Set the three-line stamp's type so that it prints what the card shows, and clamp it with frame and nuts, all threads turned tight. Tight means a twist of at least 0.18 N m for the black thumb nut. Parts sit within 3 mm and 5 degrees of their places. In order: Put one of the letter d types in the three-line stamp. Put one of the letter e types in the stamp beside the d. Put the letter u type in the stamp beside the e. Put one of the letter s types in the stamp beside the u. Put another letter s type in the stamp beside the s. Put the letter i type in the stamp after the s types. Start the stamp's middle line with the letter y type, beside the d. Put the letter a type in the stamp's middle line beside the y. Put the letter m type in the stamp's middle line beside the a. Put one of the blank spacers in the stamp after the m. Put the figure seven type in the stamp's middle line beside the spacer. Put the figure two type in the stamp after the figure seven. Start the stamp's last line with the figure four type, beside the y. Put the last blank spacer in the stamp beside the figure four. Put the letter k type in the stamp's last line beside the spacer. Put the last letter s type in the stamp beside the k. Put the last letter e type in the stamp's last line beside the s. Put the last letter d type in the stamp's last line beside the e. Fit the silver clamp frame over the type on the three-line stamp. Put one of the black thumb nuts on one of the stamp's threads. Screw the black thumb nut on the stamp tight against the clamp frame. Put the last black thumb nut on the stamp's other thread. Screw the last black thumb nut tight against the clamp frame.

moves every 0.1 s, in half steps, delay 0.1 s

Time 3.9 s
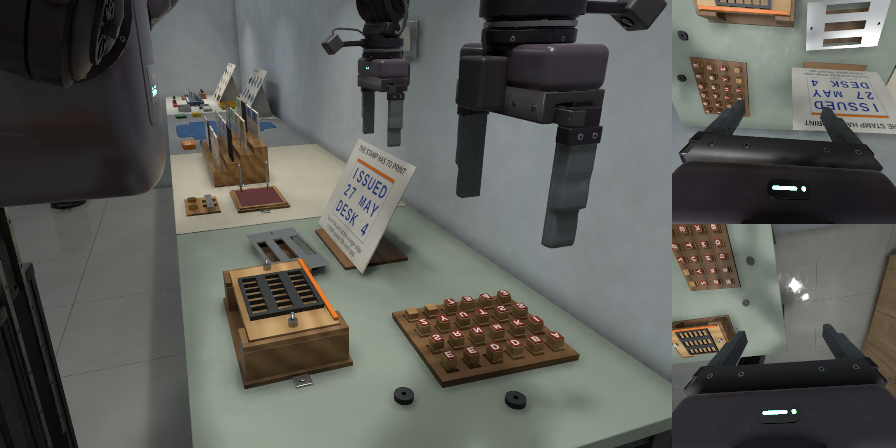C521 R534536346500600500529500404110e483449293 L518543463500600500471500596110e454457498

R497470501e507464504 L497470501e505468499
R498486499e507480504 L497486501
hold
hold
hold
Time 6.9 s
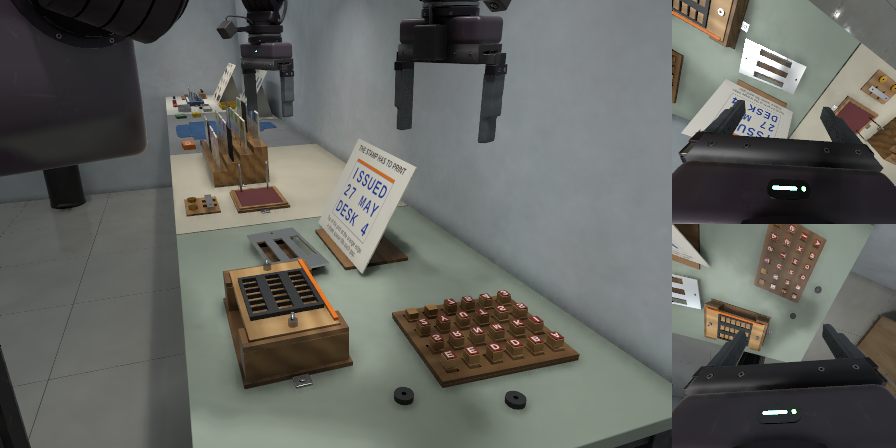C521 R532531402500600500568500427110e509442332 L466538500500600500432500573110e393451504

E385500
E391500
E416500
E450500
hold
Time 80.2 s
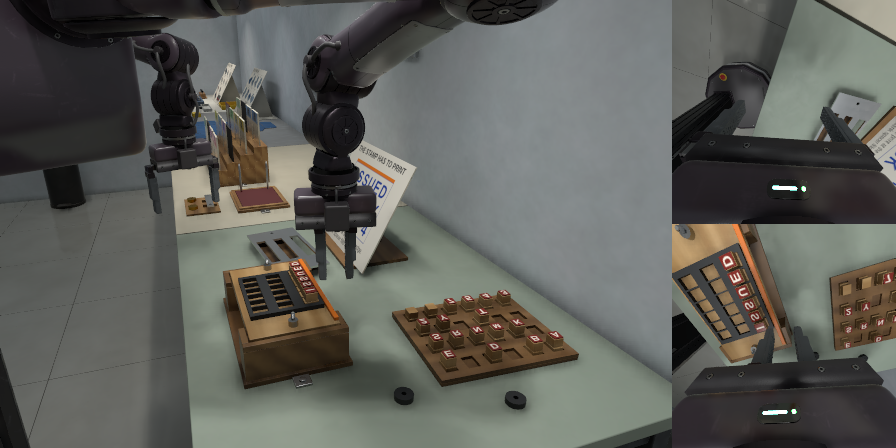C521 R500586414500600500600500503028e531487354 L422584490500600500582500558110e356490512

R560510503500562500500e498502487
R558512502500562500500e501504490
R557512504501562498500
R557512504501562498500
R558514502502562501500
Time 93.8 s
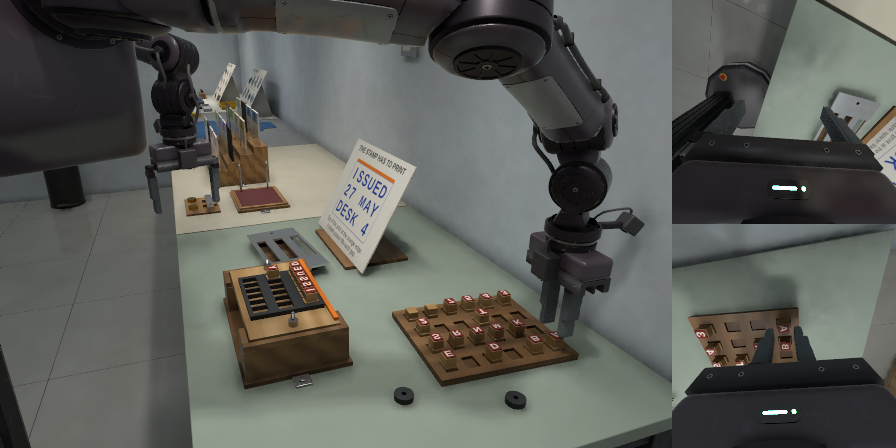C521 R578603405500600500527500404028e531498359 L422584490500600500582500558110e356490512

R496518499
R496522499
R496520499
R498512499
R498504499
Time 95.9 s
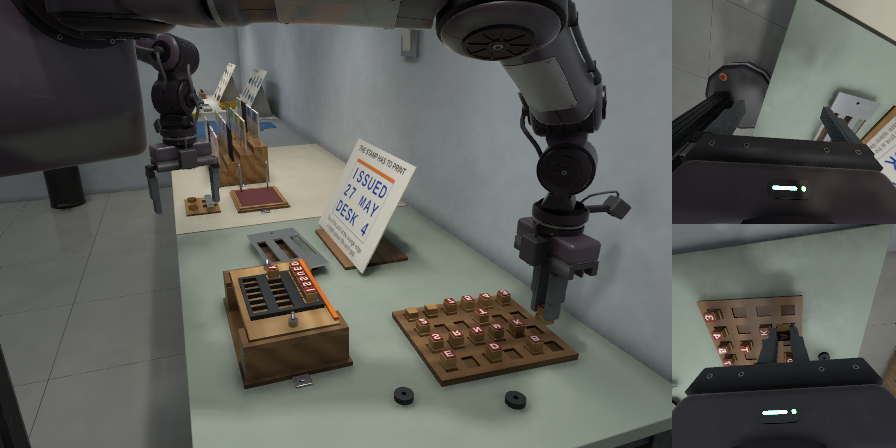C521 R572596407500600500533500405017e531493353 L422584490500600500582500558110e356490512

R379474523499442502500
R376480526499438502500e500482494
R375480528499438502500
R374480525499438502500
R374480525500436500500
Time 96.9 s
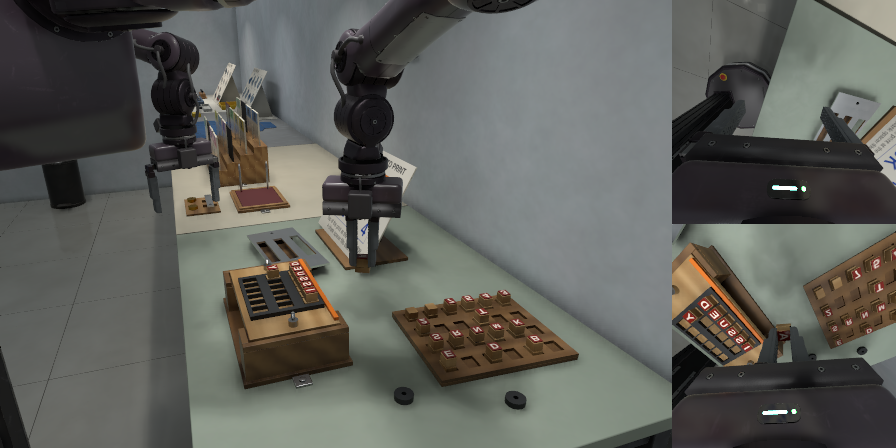C521 R505583421500600500600500491017e531485359 L422583490500600500582500558110e356490512

R384484524500446500500e484492595 Le504494499
R401500519499464502500e480504588
R423514515499482502500
R454532507
R480540503502498501500
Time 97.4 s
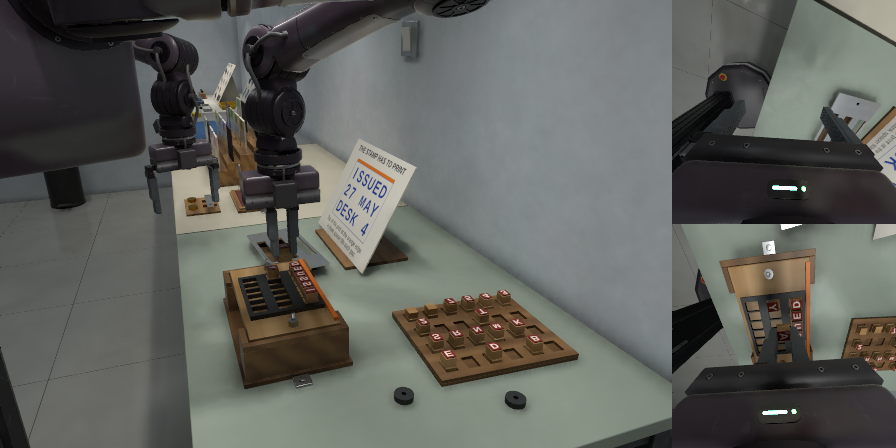C521 R477582427500600499595500532017e527486382 L422584490500600500582500558110e356491512

R495536496
R499524496
R499512498
hold
hold
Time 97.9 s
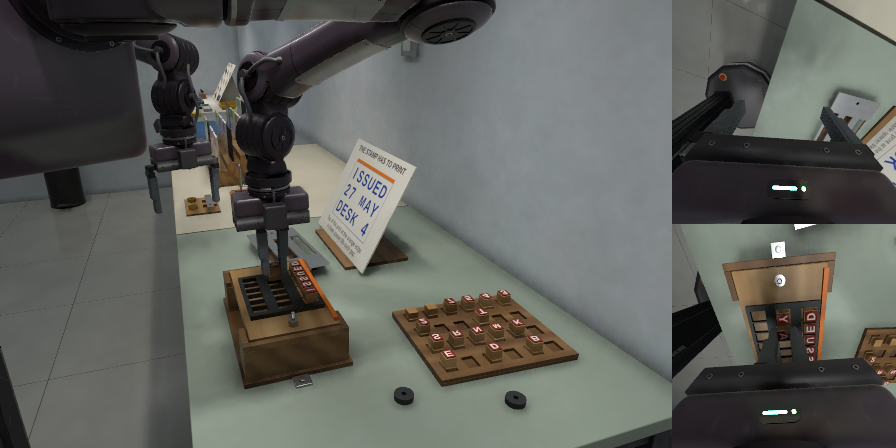C521 R474590428500600500595500533017e526491386 L422584490500600500582500558110e356491512

R501500498
hold
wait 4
R501500496
hold
hold
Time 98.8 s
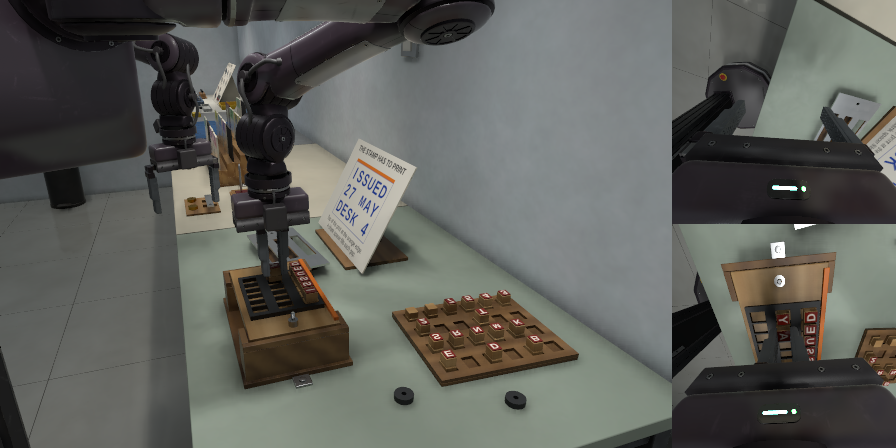C521 R474591428500600500595500532017e526491386 L422584490500600500582500558110e356491512

R501498498
R501500498
R501504498
R501508498
R501508498
R501510498
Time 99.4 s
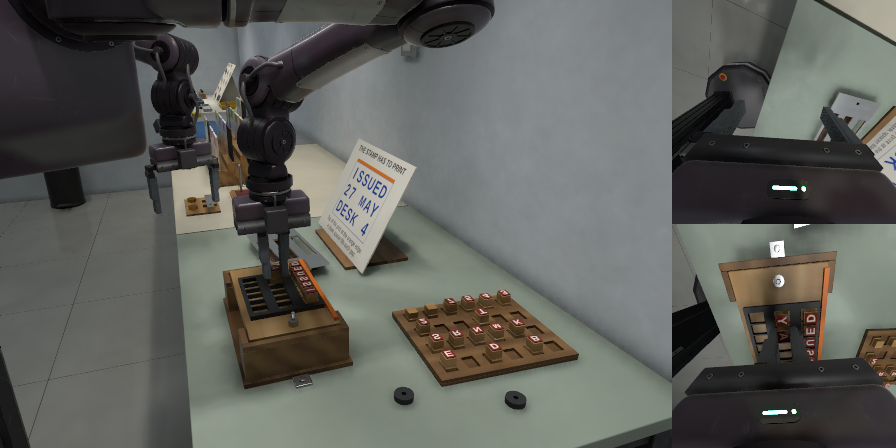C521 R474592428500600500595500532017e526492385 L422584490500600500582500558110e356491512

R501510498
R502508499
R501504498
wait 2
R501500498
hold
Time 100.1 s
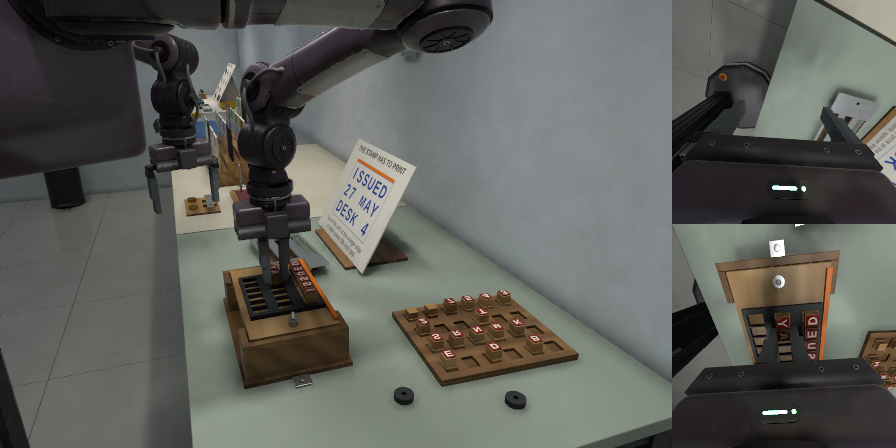C521 R474594428500600500595500532017e526493386 L422584490500600500582500558110e356491512

hold
hold
hold
hold
hold
hold
R501500498500500500511
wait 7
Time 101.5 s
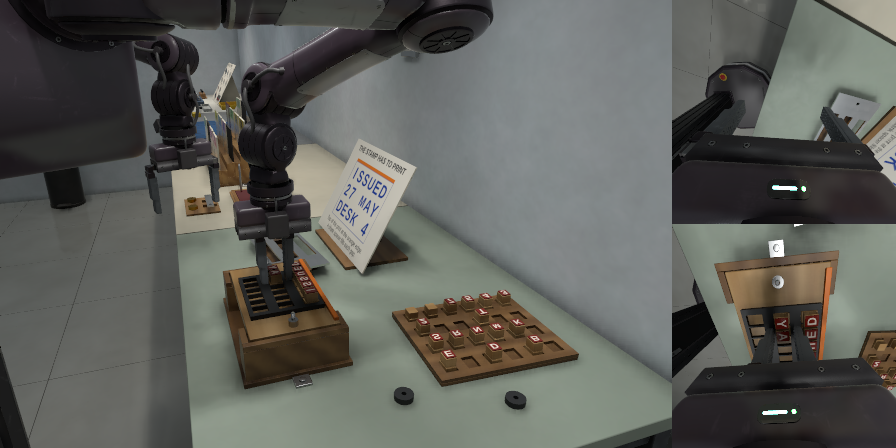C521 R474594428500600500595500532028e526493386 L422584490500600500582500558110e356491512

R499494496
R499484496
R503472497
R514462496500502500500
R529460492500508500500
R558472486500524500500
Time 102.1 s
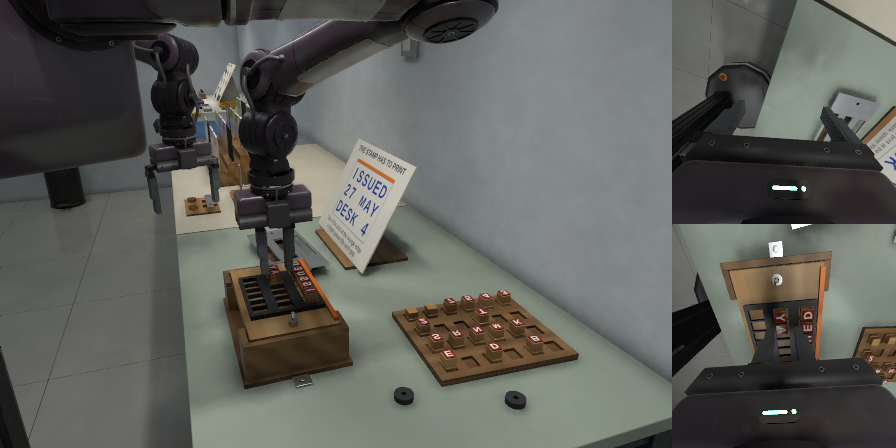C521 R476588428500600500595500532028e527490384 L422584490500600500582500558110e356491512

R585488479500542500500
R599502477500556500500
R602510478500562500500e511500426
R602514478500564500500e506500437
R602514478501564498500
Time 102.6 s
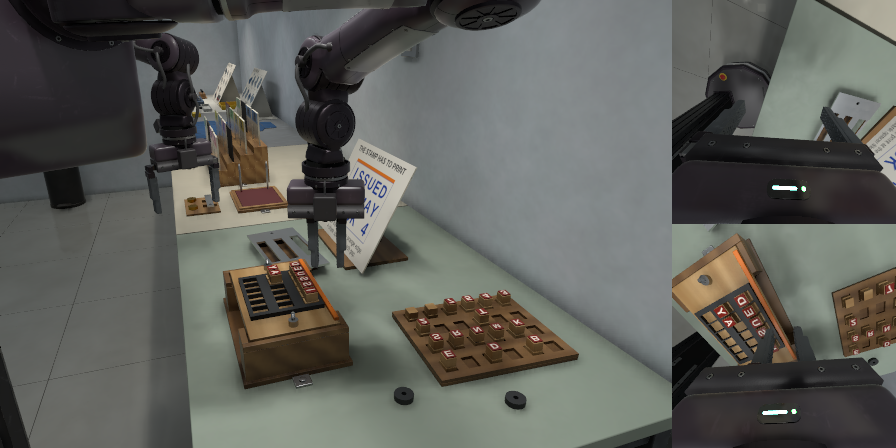C521 R498586423500600500600500491028e531488364 L422583490500600500582500558110e356490512

R600514478501564498500
R600512478500566500500
R600512478500564500500
R602512478501564498500
R600512478501564498500
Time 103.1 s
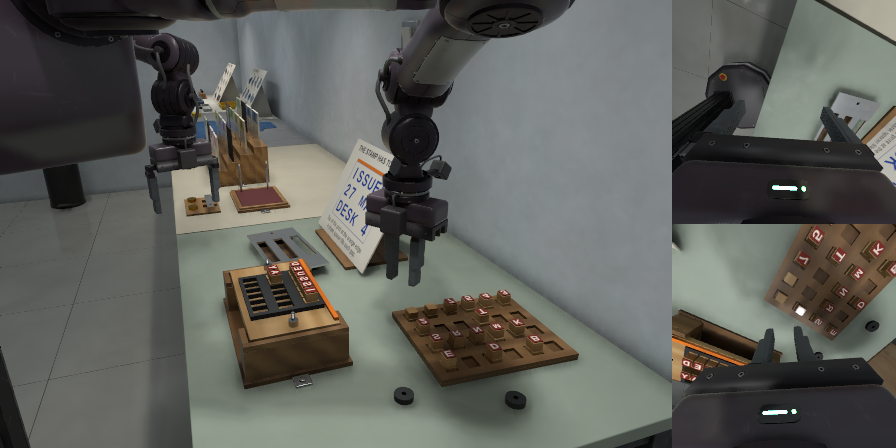C521 R527590417499600500575500434028e531490350 L422584490500600500582500558110e356490512

R597512481500562500500e500506500
R593518482500554500500e501508511
R584522485501542498500e501514517
R562530487501524498500e501512523
R538536490501508498500e501518523
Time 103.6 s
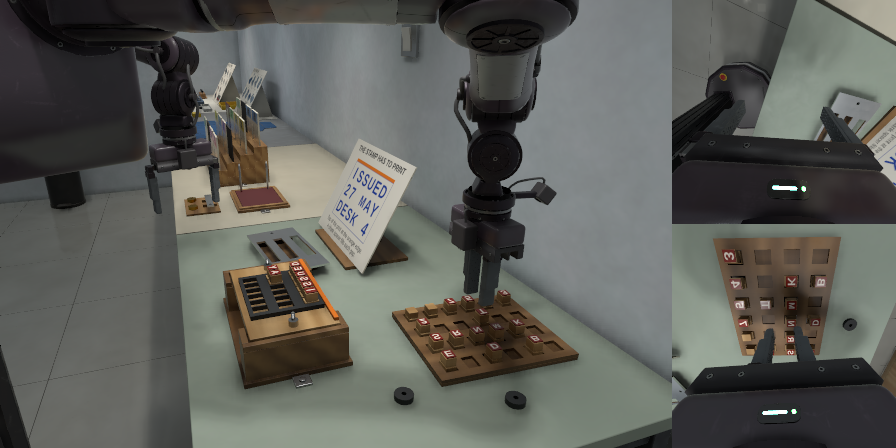C521 R554595412499600500531500405028e531493350 L422583490500600500582500558110e356491512

R517534492e501516519
R502524499500500500500e500516515
R498510501e499508510
hold
hold
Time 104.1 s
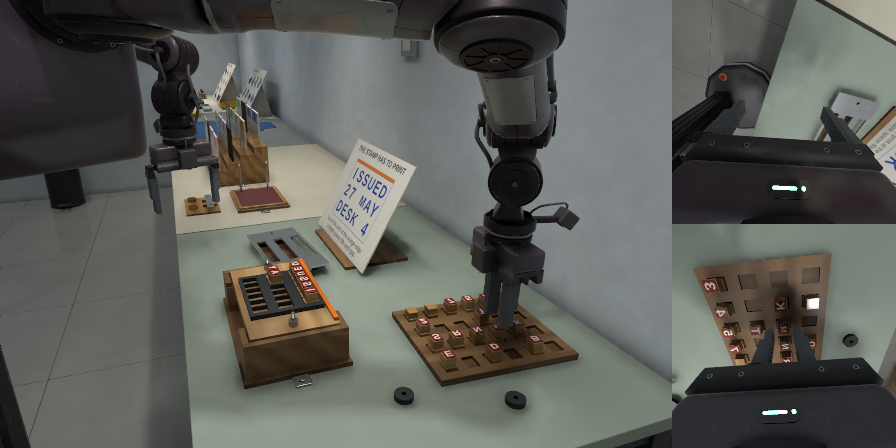C521 R559603411499600500527500404028e531496353 L422584490500600500582500558110e356491512

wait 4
R498498499
hold
hold
R498500499
R496508499
R496516499
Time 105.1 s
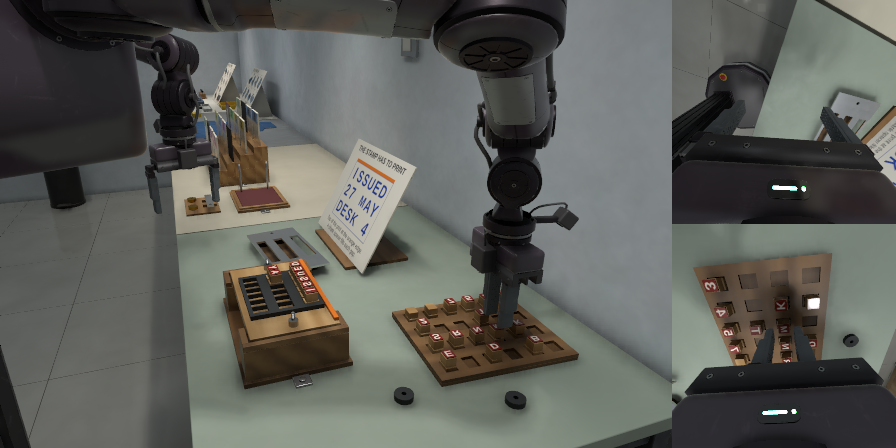C521 R559603411500600500527500404028e531496353 L422584490500600500582500558110e356490512

R496522499
R498522499
R498518499
R498510499
hold
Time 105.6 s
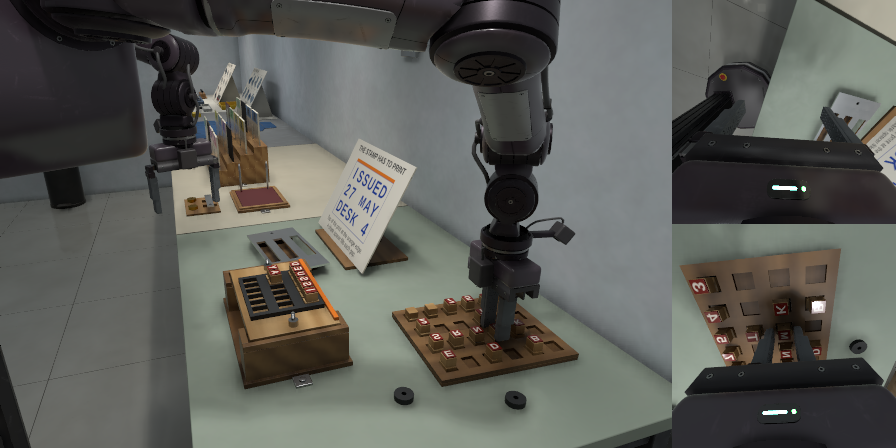C521 R558609411499600500527500404028e530499355 L422584490500600500582500558110e356490512

hold
hold
R499498498501500498472
hold
R498498499500500500500
hold
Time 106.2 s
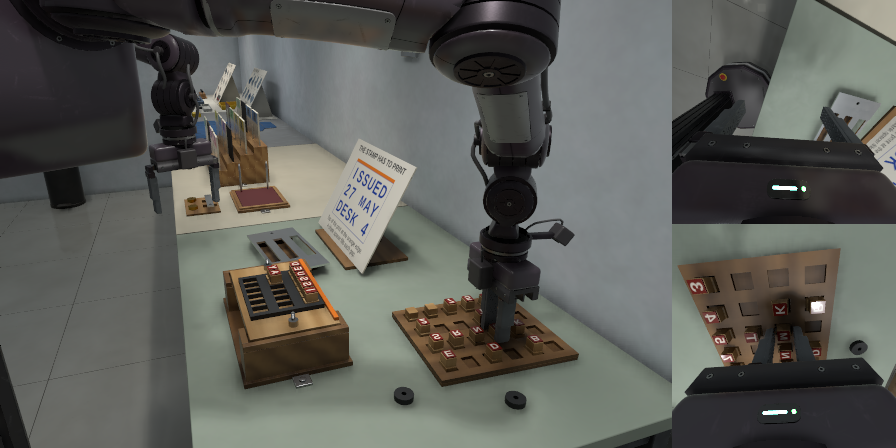C521 R559609411500600500527500404019e530499355 L422584490500600500582500558110e356490512

hold
hold
R499492498
R499480498
R494464500
R485446502
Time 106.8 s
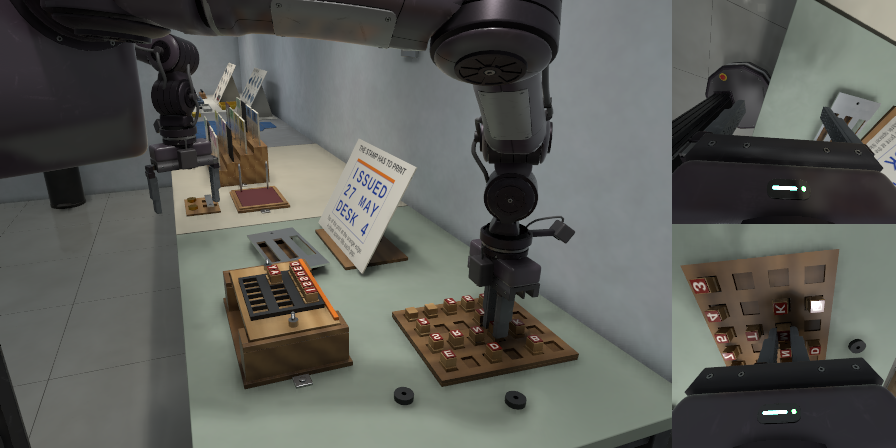C521 R559607411500600500527500404017e530498354 L422584490500600500582500558110e356490512

R468438503500490500500
R442442506500472500500e502468486
R422454510500456500500
R409468511499446502500
R405476512499442502500
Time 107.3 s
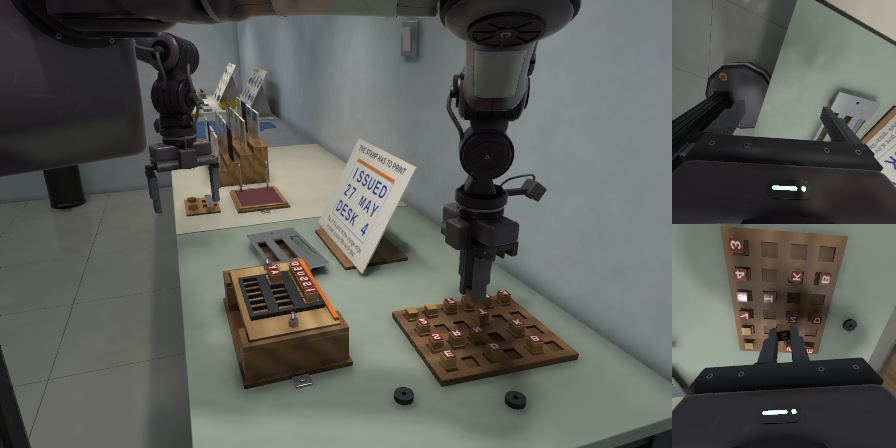C521 R547593413501600500545500411017e530491348 L422583490500600500582500558110e356490512

R404480513500440500500
R404482513500438500500
R403482511500438500500e503488526 Le506500502
R403480511500440500500e502486534
R405480512499440502500e502488542
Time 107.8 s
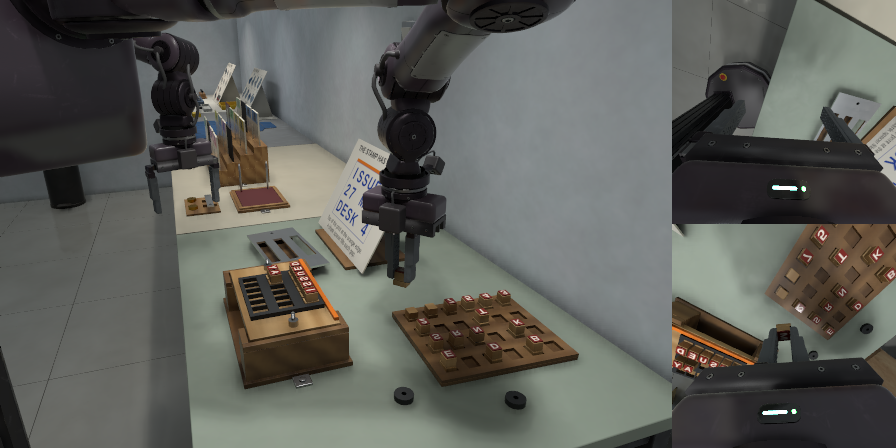C521 R520587417500600500587500451017e531488350 L422584490500600500582500558110e356490512

R404480513499440502500 Le504504499
R402482513500440500500
R405484512500440500500
R407484512500442500500
R411494511499454502500
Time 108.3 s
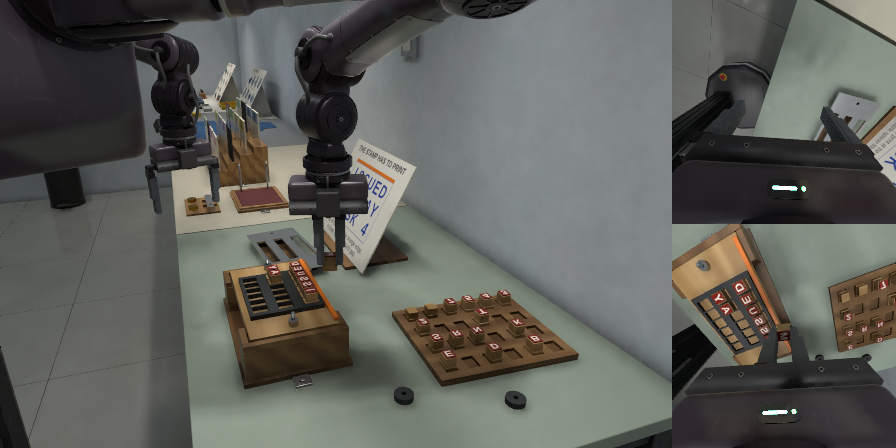C521 R494582420500600500600500507017e531486363 L422584490500600500582500558110e356491512

R422506508499470502500e485504573
R442520506500484500500
R468536501
R488540499
R499530498
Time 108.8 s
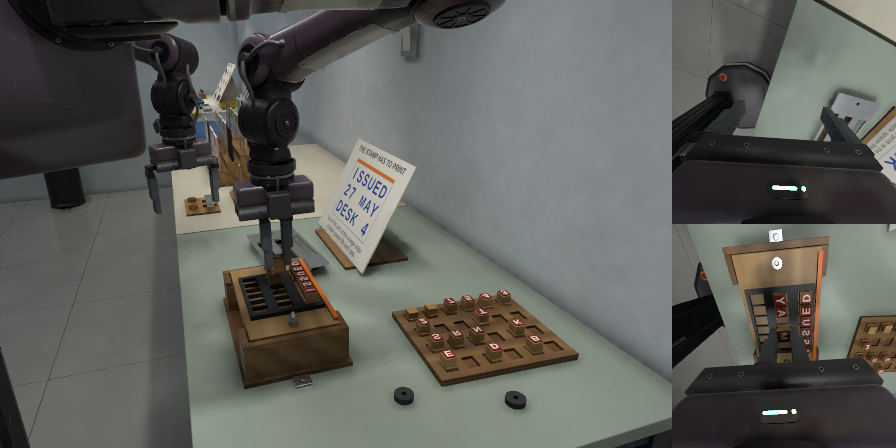C521 R476586423500600499595500532017e528489380 L422584491500600500582500558110e356491512

R499518498
R499508498
hold
hold
hold
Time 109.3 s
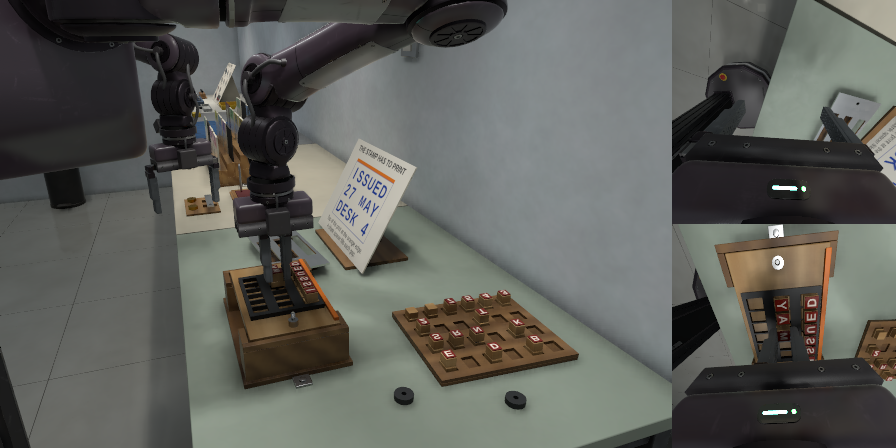C521 R476591423500600500595500532017e527492381 L422584490500600500582500558110e356491512

hold
hold
hold
R501500496
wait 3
R501500498
R500504500
R498508499
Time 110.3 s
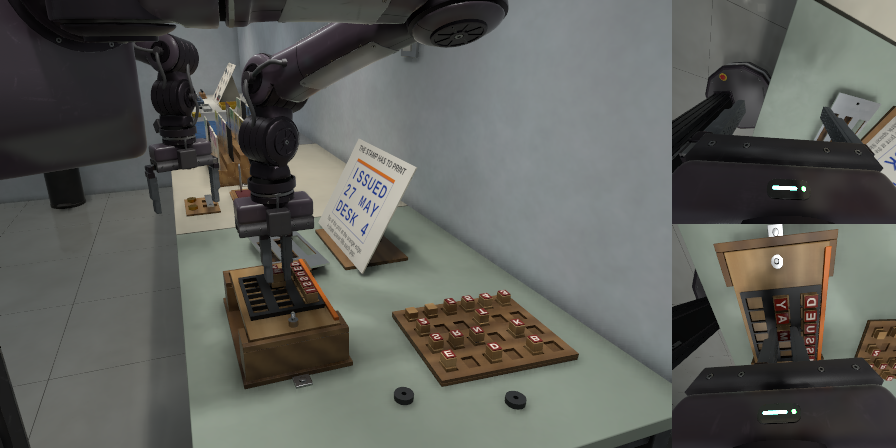C521 R476591423500600500595500532017e528492381 L422584490500600500582500558110e356491512

R498508499
R501510498
R501510498
R501508498
hold
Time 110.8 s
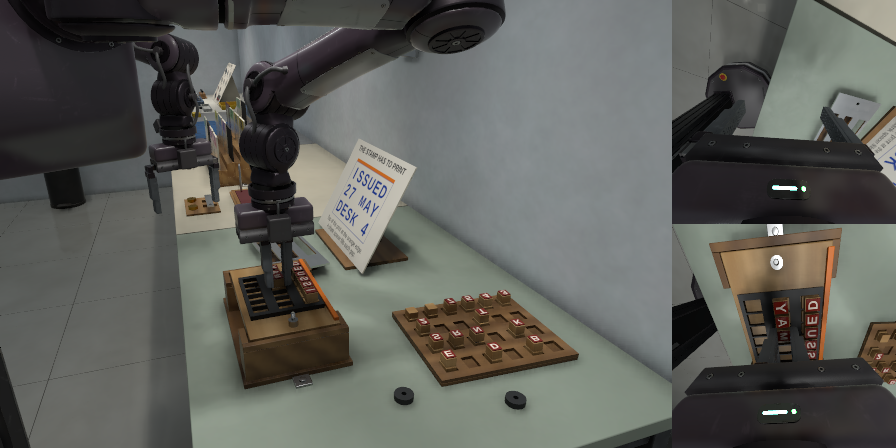C521 R476594423500600500595500532017e527494381 L422584490500600500582500558110e356491512

hold
R501502496500500500511
hold
hold
hold
R501500498
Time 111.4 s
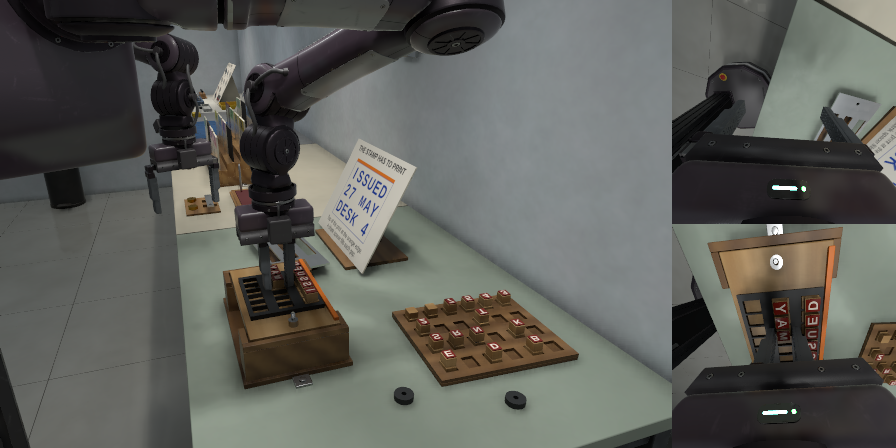C521 R476594423500600500595500532028e527494381 L422584490500600500582500558110e356491512

hold
R499492498
R499482498
R504470499
R515460498500502500500
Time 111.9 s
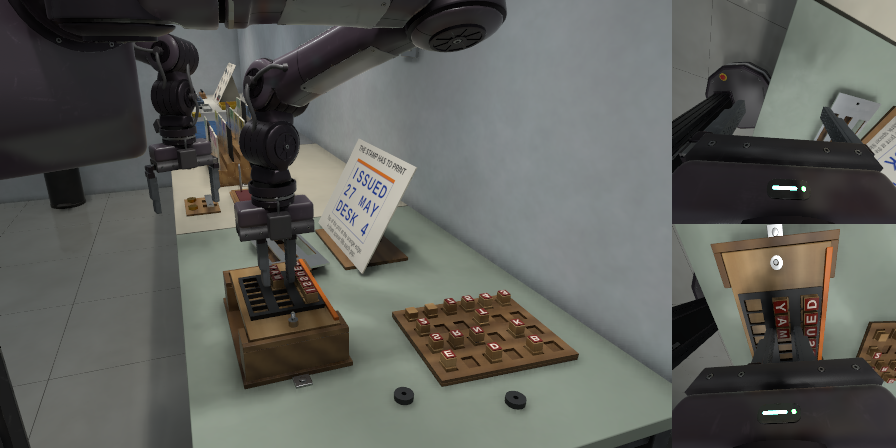C521 R476592423500600500595500532028e527493381 L422584490500600500582500558110e356491512

R532462499502514501500
R552478501500532500500e509478461
R566492503500548500500
R570504504500558500500
R572510504500562500500
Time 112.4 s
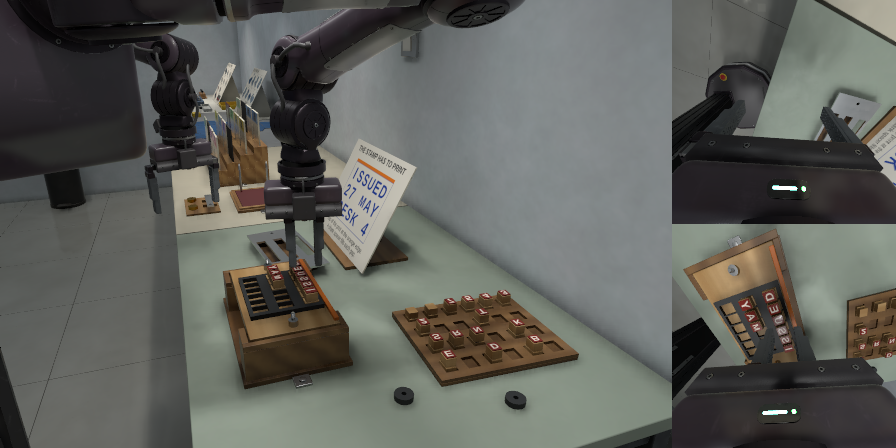C521 R489585424500600500600500505028e530488372 L422584490500600500582500558110e356491512

R572512504500564500500
R572512504500564500500
R570512502500562500500e502504480
R570512504501562498500
R572512504501562498500
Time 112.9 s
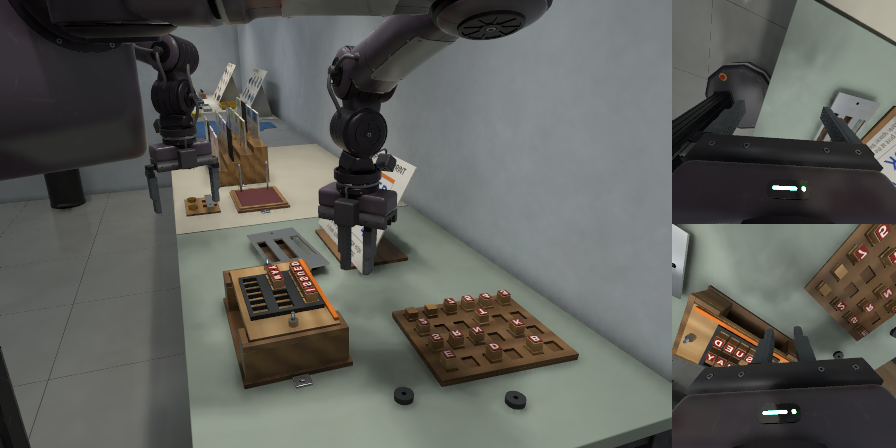C521 R509589426499600500584500446028e531490363 L422583490500600500582500558110e356491512

R572512504500562500500
R570512504500562500500
R568514503501558498500
R563518504501552498500e499510504
R555526504502540499500e499510510
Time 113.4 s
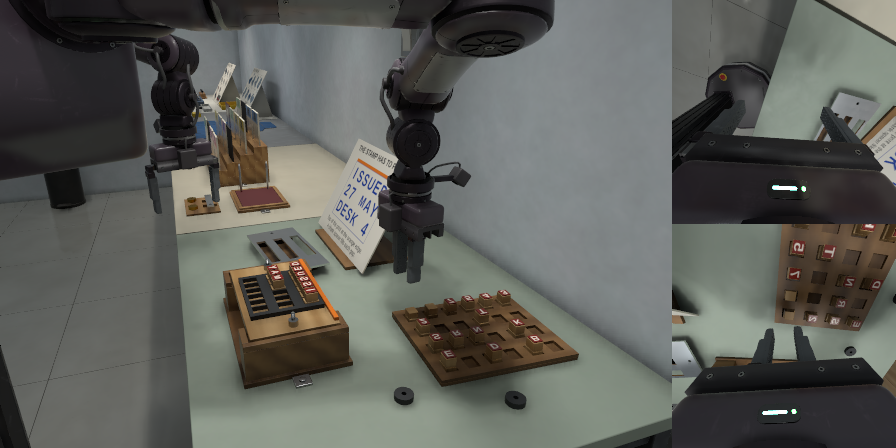C521 R528593427500600500541500409028e531494360 L422584490500600500582500558110e356491512

R543536502500522500500
R529536500500508500500
R511530499
R501520498
hold
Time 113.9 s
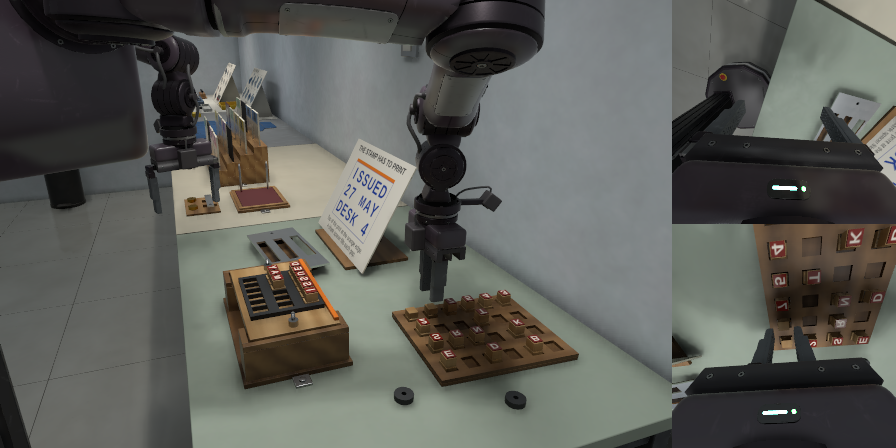C521 R537602428499600500527500404028e531497363 L422584490500600500582500558110e356491512

hold
hold
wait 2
R499508498
R498518499
R498524499
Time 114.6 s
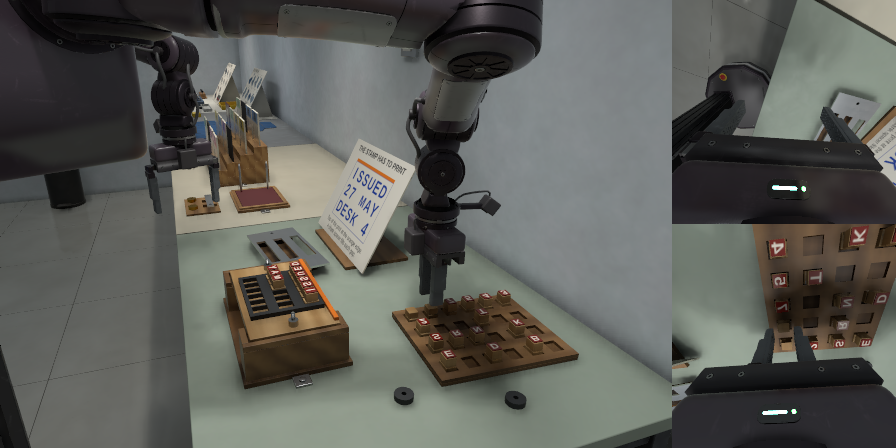C521 R537604428500600500527500404028e530498363 L422584490500600500582500558110e356491512

R499524498
R499518498
R498510499
hold
hold
